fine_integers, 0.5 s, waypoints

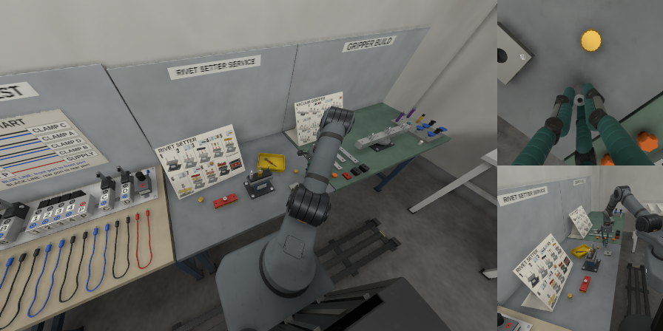R 433 -440 31, 1 -1 -100, 100 1 1, 16. Camera 12 138 822, 60 -26 -75, -40 -92 0
43285,-43952,3068,22052,22248,22,1577

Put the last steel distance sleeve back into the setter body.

43500,-42867,9392,22042,22245,19,804
